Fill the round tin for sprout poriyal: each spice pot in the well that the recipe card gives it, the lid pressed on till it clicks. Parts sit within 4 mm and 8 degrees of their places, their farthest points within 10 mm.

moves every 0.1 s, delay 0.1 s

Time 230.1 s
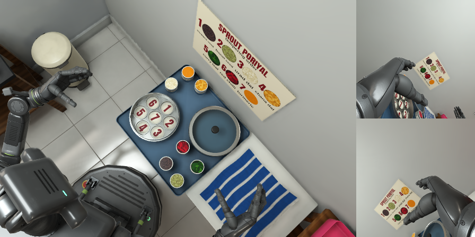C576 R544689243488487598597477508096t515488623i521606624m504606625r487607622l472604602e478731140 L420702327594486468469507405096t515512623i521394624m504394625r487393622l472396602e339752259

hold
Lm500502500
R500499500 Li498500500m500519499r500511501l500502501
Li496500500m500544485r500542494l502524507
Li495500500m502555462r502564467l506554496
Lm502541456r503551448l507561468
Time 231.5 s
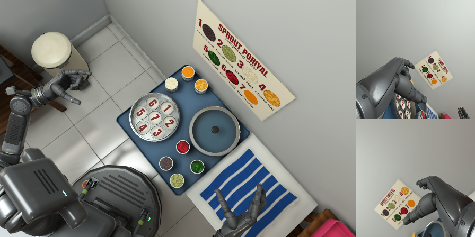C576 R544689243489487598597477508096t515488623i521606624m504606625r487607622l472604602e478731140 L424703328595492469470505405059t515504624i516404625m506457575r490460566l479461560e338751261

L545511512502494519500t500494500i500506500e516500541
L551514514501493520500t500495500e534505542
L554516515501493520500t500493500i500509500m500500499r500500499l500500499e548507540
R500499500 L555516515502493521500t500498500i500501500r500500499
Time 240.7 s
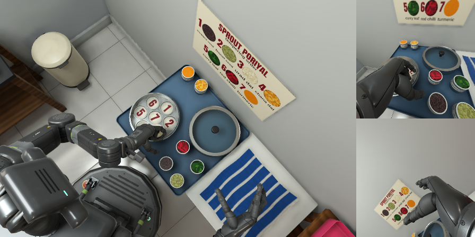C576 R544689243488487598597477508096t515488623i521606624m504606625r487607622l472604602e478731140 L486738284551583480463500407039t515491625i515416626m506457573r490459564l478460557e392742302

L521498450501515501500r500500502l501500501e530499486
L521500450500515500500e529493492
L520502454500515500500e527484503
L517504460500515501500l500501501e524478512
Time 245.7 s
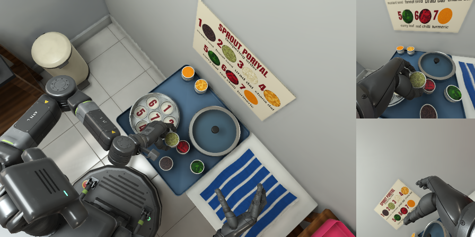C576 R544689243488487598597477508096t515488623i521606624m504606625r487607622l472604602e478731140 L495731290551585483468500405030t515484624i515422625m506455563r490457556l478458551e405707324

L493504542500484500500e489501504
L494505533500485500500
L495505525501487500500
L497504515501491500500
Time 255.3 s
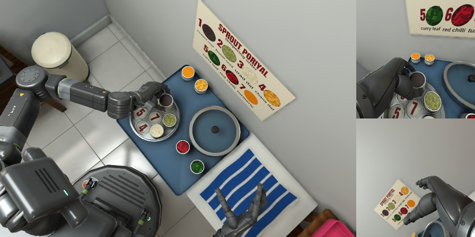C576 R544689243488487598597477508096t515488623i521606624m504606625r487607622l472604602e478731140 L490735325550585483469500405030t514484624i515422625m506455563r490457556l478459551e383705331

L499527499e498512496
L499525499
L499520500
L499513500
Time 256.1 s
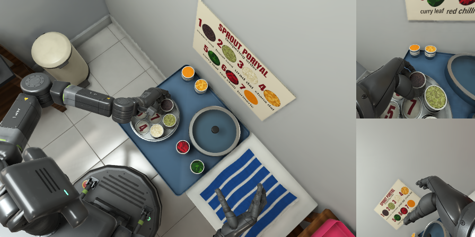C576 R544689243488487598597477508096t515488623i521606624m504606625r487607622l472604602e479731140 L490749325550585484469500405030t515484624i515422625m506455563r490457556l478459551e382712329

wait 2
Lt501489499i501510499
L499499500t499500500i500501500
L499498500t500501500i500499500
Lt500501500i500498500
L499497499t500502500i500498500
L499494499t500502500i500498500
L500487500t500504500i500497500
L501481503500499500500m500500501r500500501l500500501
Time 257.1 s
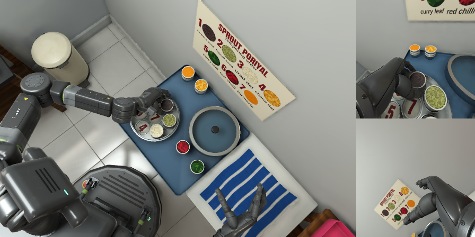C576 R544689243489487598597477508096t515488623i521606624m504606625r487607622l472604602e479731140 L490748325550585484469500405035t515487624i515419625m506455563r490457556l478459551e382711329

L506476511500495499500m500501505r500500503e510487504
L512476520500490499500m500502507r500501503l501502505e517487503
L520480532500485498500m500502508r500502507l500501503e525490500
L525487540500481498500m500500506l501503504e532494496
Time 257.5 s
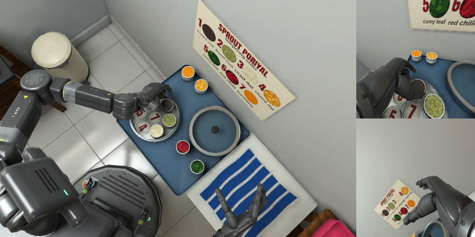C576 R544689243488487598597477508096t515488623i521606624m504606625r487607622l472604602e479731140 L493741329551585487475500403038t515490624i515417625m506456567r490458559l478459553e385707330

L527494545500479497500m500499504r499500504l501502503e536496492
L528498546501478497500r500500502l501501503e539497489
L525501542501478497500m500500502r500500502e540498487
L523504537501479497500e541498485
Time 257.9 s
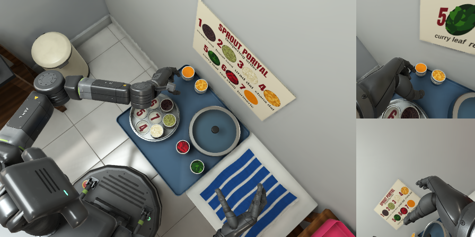C576 R544689243489487598597477508096t515488623i521606624m504606625r487607622l472604602e478731140 L505738349556583503505500400039t515490624i515417625m506456573r490459565l479462558e402705326

L518506529501481497500l500499501
L514507522501485498500
L507505512501491499500
L502502505
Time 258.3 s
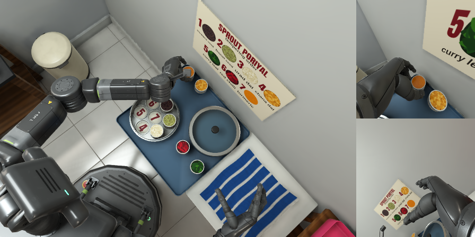C576 R544689243489487598597477508096t515488623i521606624m504606625r487607622l472604602e478731140 L512740359556581515526500403039t515490624i515417625m506456574r490459566l479461559e412705322

L499499501500499499500
hold
hold
L499505500t500504500i500496500
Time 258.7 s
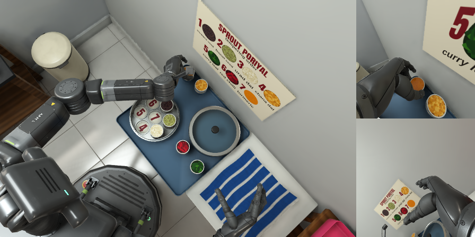C576 R544689243488487598597477508096t515488623i521606624m504606625r487607622l472604602e478731140 L513741361556581517529500404039t515490624i515417625m506456574r490459566l479461559e414705321

L499512500
L499519500
L499519500
L499516500
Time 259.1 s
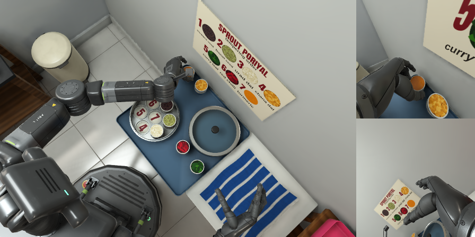C576 R544689243489487598597477508096t515488623i521606624m504606625r487607622l472604602e478731140 L513746361556581517529500404044t515494624i515413625m506456574r490459566l479461559e414708319

L499510500
L499504499
hold
hold
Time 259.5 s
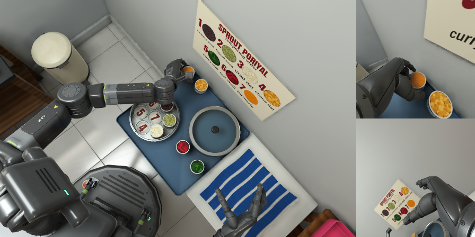C576 R544689243488487598597477508096t515488623i521606624m504606625r487607622l472604602e478731140 L513750361556581517529500404044t515494624i515413625m506456574r490459566l479461559e414709318

hold
L499499500t500497500i500503500
Lt500491500i500509500
Lt500488500i500512500
Lt500499500i500503500
Lt501496500i501505500m500500499r500500499
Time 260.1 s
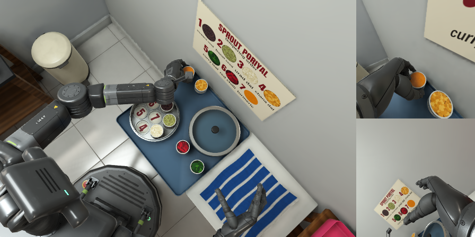C576 R544689243488487598597477508096t515488623i521606624m504606625r487607622l472604602e478731140 L513751361556581517529500404032t515486624i515421625m506456574r490459566l479461559e414709318

Lt501488499i501512499m500500497r500500497l500500498
Lt501479497i502520497
Lm500500497r500500497l501500497
L499497500t501478496i502521496m500500497r500500497
L499492500m500500497l501499498e500494503
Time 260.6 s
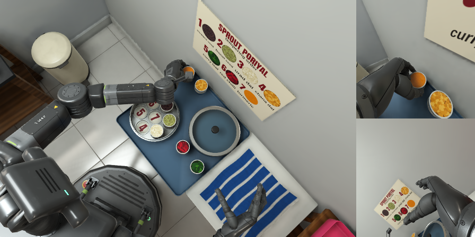C576 R544689243488487598597477508096t515488623i521606624m504606625r487607622l472604602e478731140 L513751361556581517529500404030t515485624i515423626m506456571r490460562l479461557e414709318

L499484500m500500497r500500497l500500498
L498474498500503500500m500500497l500500498
L495467495500506500500m500500497r500500497l500500498
L489462489500509500500
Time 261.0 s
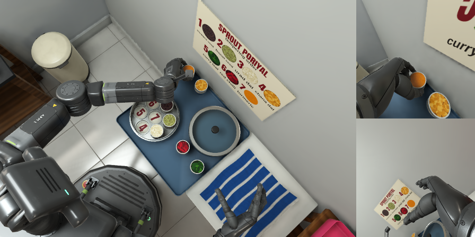C576 R544689243488487598597477508096t515488623i521606624m504606625r487607622l472604602e478731140 L512744360556581516527500404030t515485624i515423626m506456567r490460559l479460554e412706321

L483461481500511500500m500500497r500499498l500499498e473488518
L477466472500513500500e467491518
L472474465500513500500e465495515
L469484461500513500500m500499499r499499499l500499499e464501512
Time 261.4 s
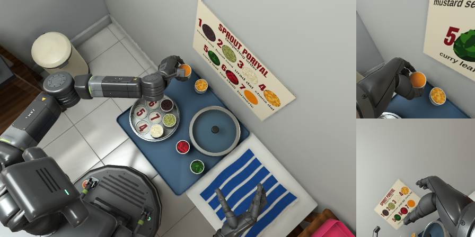C576 R544689243488487598597477508096t515488623i521606624m504606625r487607622l472604602e478731140 L507732354558581509515500401030t515485624i515423626m507456564r491459557l479459552e404703327

L467491459500513500500e464503509
L467497458499513500500e465505507
L467499458499513500500r500499499e466506504
L467503458499513500500e467507503
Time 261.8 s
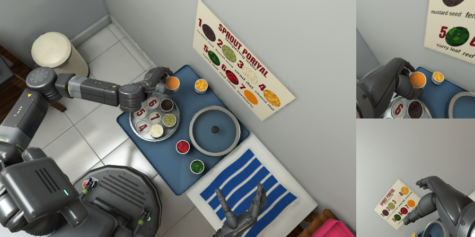C576 R544689243488487598597477508096t515488623i521606624m504606625r487607622l472604602e478731140 L493727336559581497496500400030t515485624i515423626m506455563r490458556l478459551e387704331

L467506459500513500500e468507501
L471510463500513500500e470507500
L476511469500512500500
L483512478499511500500
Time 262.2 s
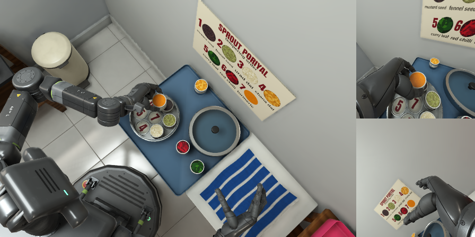C576 R544689243488487598597477508096t515488623i521606624m504606625r487607622l472604602e479731140 L483729322558581489481500402030t515485624i515423626m506455563r490458556l478458551e378706331

L488512486499509500500
L493507493
L497502497500502500500
L499499499
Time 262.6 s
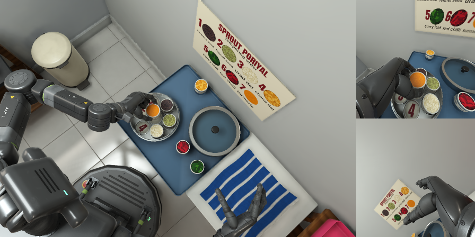C576 R544689243488487598597477508096t515488623i521606624m504606625r487607622l472604602e479731140 L477734315556581482469500405030t515485624i515423626m506455563r490458556l478458551e370709330

hold
hold
L499507500
L499516500
L499525500e496511495
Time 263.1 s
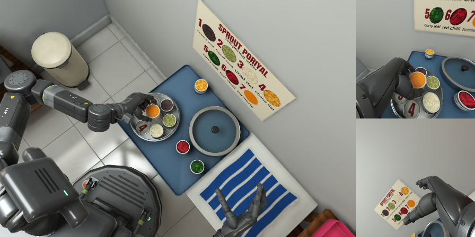C576 R544689243488487598597477508096t515488623i521606624m504606625r487607622l472604602e478731140 L477737315556581481469500405030t515485624i515423626m506455563r490458556l478458551e370710330

L500528500e496511494
L500526500e497511494
L499521499
L499514500
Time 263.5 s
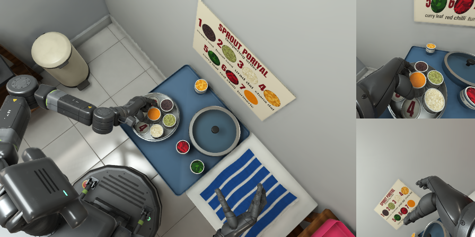C576 R544689243488487598597477508096t515488623i521606624m504606625r487607622l472604602e478731140 L478746315556581481469500405030t515485624i515423626m506455563r490458556l478458551e369714328

L499509500
hold
hold
Lt502484497i502516497
L499499500t500495499i500506499
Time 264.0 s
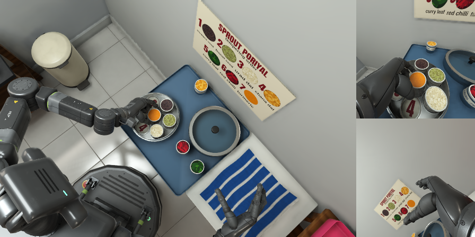C576 R544689243488487598597477508096t515488623i521606624m504606625r487607622l472604602e478731140 L478750315556581482469500405032t515486624i515422625m506455563r490458556l478458551e368716327

Lt500501500i500499500
L499498499t500501500i500499500
L499497499t500501500i500498500
L499494500t500502500i500498500
L500487499t500505500i500495500m500500502r500501501l500501501
L502480497t500504500m500501506r500503503l501502503
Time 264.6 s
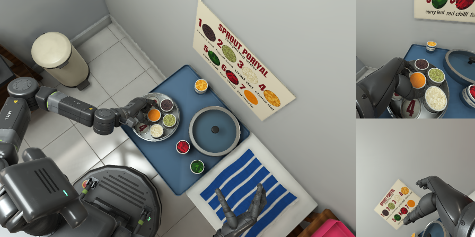C576 R544689243488487598597477508096t515488623i521606624m504606625r487607622l472604602e478731140 L478749315556581482469500405035t515488624i515420625m506455563r490458556l478459551e368716327

L509476489t500502500m500502507r500502506l500502505e518491506
L517476481500500501500m500501507l500501503
L527481469500500502500t500499500m500500505r500500503l500500502
L533486461501500502500r500500502l501500502e557502493
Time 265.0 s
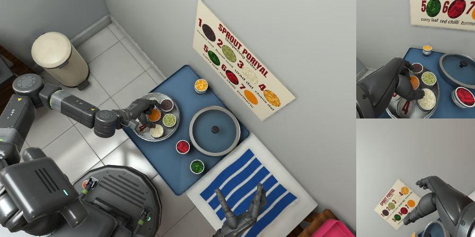C576 R544689243489487598597477508096t515488623i521606624m504606625r487607622l472604602e479731140 L482740310555581482469500405039t515491624i515416625m506457571r490460562l478461555e374713329

L537493456501500502500m500500502r500500502e561503487
L537497456501500502500m500500501r500500502e560503482
L534501459r500500502l500500502e554504479
L530503464501500501500r500500502e545504479
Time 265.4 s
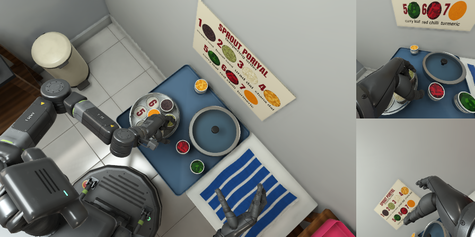C576 R544689243489487598597477508096t515488623i521606624m504606625r487607622l472604602e478731140 L498738292553583482469500405039t515490624i515416625m506457574r490460564l479461558e402714322

L524506472501500501500r500500502l500500502e535504481
L518507479
L508506488500500501500
hold
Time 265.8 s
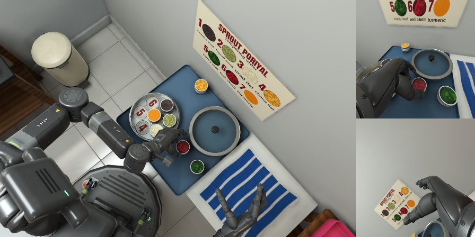C576 R544689243488487598597477508096t515488623i521606624m504606625r487607622l472604602e478731140 L506741283551584483469500405039t515490624i515416625m506457574r490460566l478461559e413716316

hold
hold
L500499500
hold
hold
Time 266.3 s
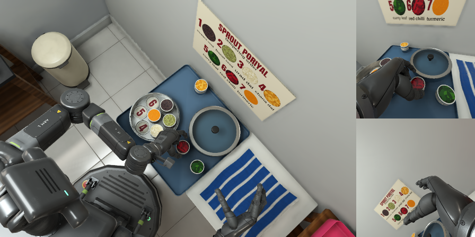C576 R544689243488487598597477508096t515488623i521606624m504606625r487607622l472604602e478731140 L506741283551584483469500405039t515490624i515416625m506457574r490460566l478461559e413716316

L499505501t500504500i500497500
L499512501
L499518501i500497500
L499519499
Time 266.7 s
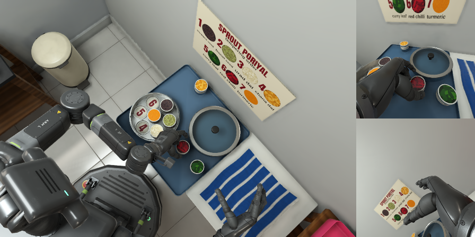C576 R544689243488487598597477508096t515488623i521606624m504606625r487607622l472604602e478731140 L506745283551584483469500405043t515493624i515413625m506457574r490460566l478461559e412718315

L499516499e497505498
L499511500
hold
hold
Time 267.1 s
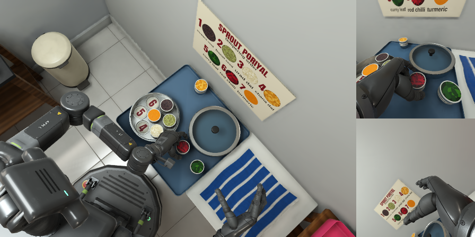C576 R544689243488487598597477508096t515488623i521606624m504606625r487607622l472604602e478731140 L506750283551584483469500405044t515494624i515413626m506457574r490460566l478461559e411720314

hold
Lt500497500i500502500
Lt500491500i500508500
Lt500488500i500511500
Lt500494500i500507500
Lt500495500i500505500r500500499
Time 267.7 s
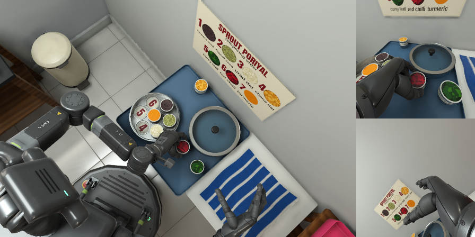C576 R544689243488487598597477508096t515488623i521606624m504606625r487607622l472604602e478731140 L506750283551584483469500405032t515485624i515421626m506457574r490460566l478461559e411720314

Lt501489499i501511499m500500497r500500497l500500498
Lt501481497i502518497l501500497
Li502518497m500500497r500500497
L499498499t501478496i502521496m500500497r500500497l501499497
L499492499m500500497r500500497
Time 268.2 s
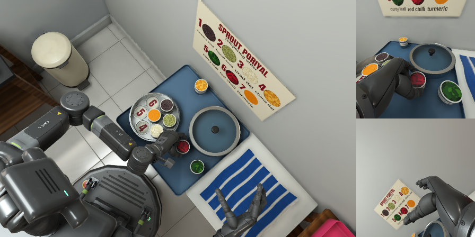C576 R544689243488487598597477508096t515488623i521606624m504606625r487607622l472604602e478731140 L506750283551584483469500405029t515484624i515422626m507457570r490460562l479461556e411720314

L499485500t502479496m500500497r500500497l500500498
L498475502m500500497r500500497l500500498
L496468505e503486508
L491463512m500500497r500499498l500499498e497481513
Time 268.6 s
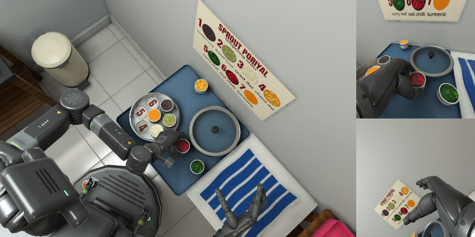C576 R544689243488487598597477508096t515488623i521606624m504606625r487607622l472604602e478731140 L505742283551584483469500405029t515484624i515422625m507457566r490460559l479460553e412717316

L485462521e489480518
L479467531e477483521
L475475538m500499498r499499499l500499499e468487522
L473483543e460489521
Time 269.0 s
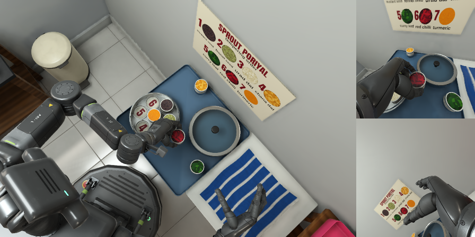C576 R544689243488487598597477508096t515488623i521606624m504606625r487607622l472604602e478731140 L500731292551584483469500405029t515484624i515422625m507457564r490459558l478459552e407711321

L471489544e455492519
L470495545m500499500r500499499l500500499e453494515
L470499544e452495512
L471502544e452495508
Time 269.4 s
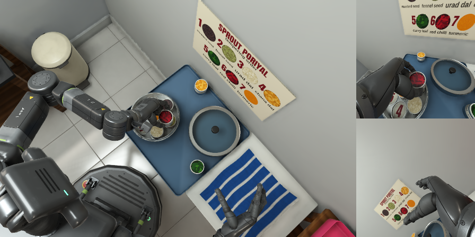C576 R544689243488487598597477508096t515488623i521606624m504606625r487607622l472604602e478731140 L487728312551584483469500405030t515483624i515422625m507455563r490458556l478458551e386707330

L472505543e454496505
L475508538e459498502
L478511532e467500500
L484511523e476501498
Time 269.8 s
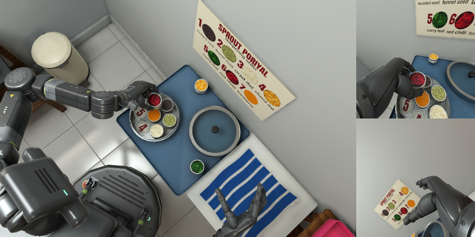C576 R544689243488487598597477508096t515488623i521606624m504606625r487607622l472604602e478731140 L479730326551584483469500405030t515483624i515422625m507455563r490458556l478458551e373706331

L489511516
L494507507
hold
hold
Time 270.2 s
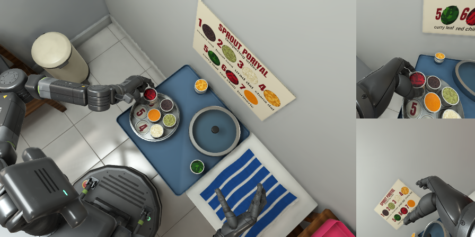C576 R544689243488487598597477508096t515488623i521606624m504606625r487607622l472604602e478731140 L475734331551584483469500405030t515483624i515422625m507455563r490458556l478458551e365707331

hold
L500507500
L500516499
L499525499
L499527499
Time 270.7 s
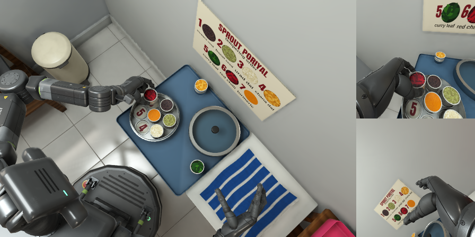C576 R544689243488487598597477508096t515488623i521606624m504606625r487607622l472604602e478731140 L475737331551584483469500405030t515483624i515422625m507455563r490458556l478458551e365709330

L499524499e498510495
L500520499e499507497
L499513500
L499510499
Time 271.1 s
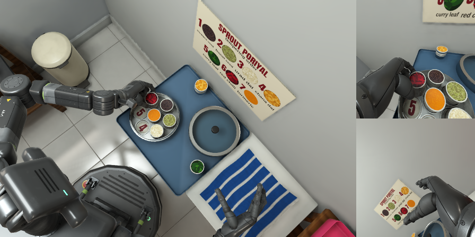C576 R544689243489487598597477508096t515488623i521606624m504606625r487607622l472604602e478731140 L475748331551584483469500405030t515483624i515422625m507455563r490458556l478458551e364714328

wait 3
Lt500484497i502516497r500499500
L499499500t500495499i501506499
Lt500501500i500499500r500501500
L500498500t500501500i500499500r500501500
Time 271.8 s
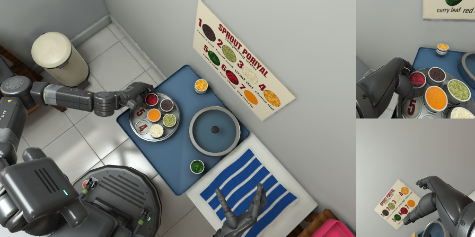C576 R544689243488487598597477508096t515488623i521606624m504606625r487607622l472604602e479731140 L475750331551584483469500405032t515485624i515421625m507455563r490458556l478459551e364714327

L500496500t500501500i500498500
L500494500t500502500i500498500
L500487500t500505500i500495500m500501502r500500501l500501501
L503481501i500497500m500501505r500502503
L512477503500496499500t500503500m500502507r500501506l500501504
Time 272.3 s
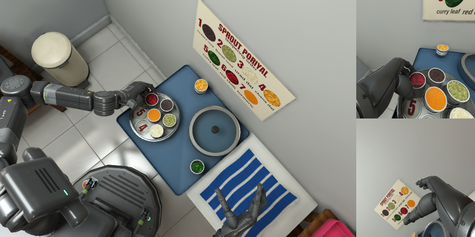C576 R544689243488487598597477508096t515488623i521606624m504606625r487607622l472604602e479731140 L475748331551584483469500405036t515487624i515418625m507455563r490458556l478459551e364713328

L523478506500492499500m500501507l501501503
L537481510500487499500m500500506r500500503l501501506e547497502
L547486513500484499500r500500502e559497499
L552492513500483498500r500500502l500500503e564498493
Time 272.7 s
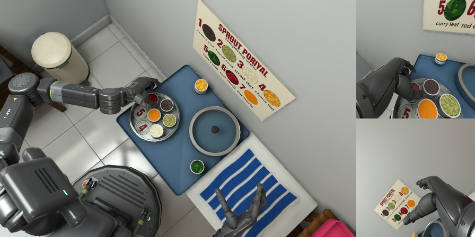C576 R544689243489487598597477508096t515488623i521606624m504606625r487607622l472604602e478731140 L486739335554583489481500402039t515490624i515416625m507457573r490460562l478461556e381711329

L553496514501483498500r500500502l500500502e564499488
L553498515501483498500m500500501r500500502e564497482
L553501514501482498500r500500502e565494477
L548502513501482498500e561489475
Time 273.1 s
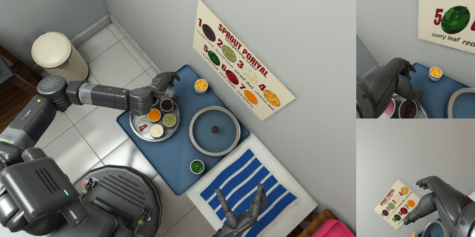C576 R544689243489487598597477508096t515488623i521606624m504606625r487607622l472604602e478731140 L508738341557582502504500400039t515490624i515416625m506456574r490460565l478461559e406710322

L542505511501483498500e555482475
L534507509500485498500e547479477
L525507507500488498500e537482479
L513505504501493499500e522490486
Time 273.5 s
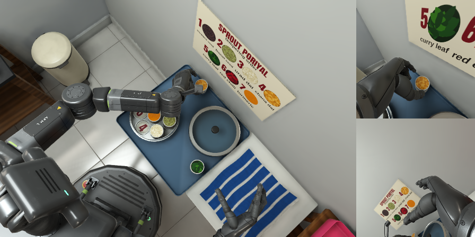C576 R544689243489487598597477508096t515488623i521606624m504606625r487607622l472604602e478730140 L524740345557581514525500403039t515490624i515416625m506456574r490460566l478461559e425703313

L504501502501497499500
hold
hold
hold
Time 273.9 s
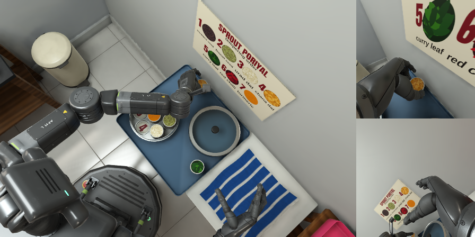C576 R544689243488487598597477508096t515488623i521606624m504606625r487607622l472604602e478730140 L526741346557581517529500404039t515490624i515416625m506456574r490460566l478461559e427702312

L499505500t500504500i500496500e502497500
L499511500e502497500
L499517500t500503500e502501498
L499519499e502506495
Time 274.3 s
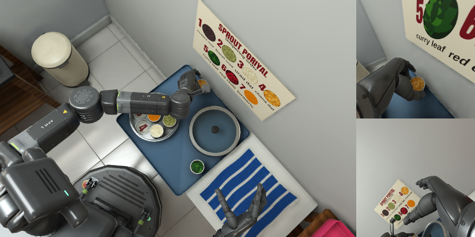C576 R544689243488487598597477508096t515488623i521606624m504606625r487607622l472604602e478731140 L526744346557581517529500404043t515493624i515413625m506456574r490460566l478461559e427701312

L498516499e502507495
L499510499e502505496
L499504500
hold
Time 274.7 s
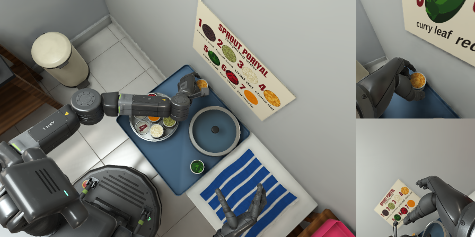C576 R544689243488487598597477508096t515488623i521606624m504606625r487607622l472604602e478731140 L526750346557581517529500404044t515494624i515412625m506456574r490460566l478461559e428704311

hold
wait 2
Lt500494500i500506500
Lt500489500i500511500
Lt500488500i500512500
